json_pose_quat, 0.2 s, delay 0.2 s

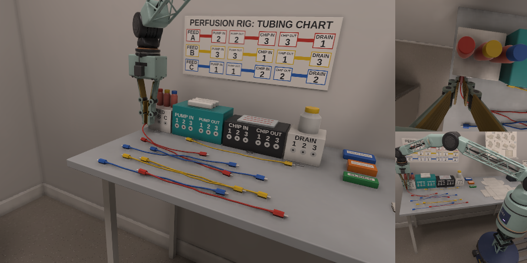R 963 -530 57, 0 0 -100, -100 -1 0, 11. Base. Camera 358 259 343, 42 -85 -32, -89 -46 6
{"arm": {"position": [0.963, -0.530, 0.057], "rotation": [0.001, -0.710, 0.704, -0.001], "gripper": 0.011}, "base": [0.000, 0.000, 0.000]}

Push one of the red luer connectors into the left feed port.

{"arm": {"position": [0.963, -0.541, 0.056], "rotation": [-0.007, -0.710, 0.704, -0.007], "gripper": 0.006}, "base": [0.000, 0.000, 0.001]}
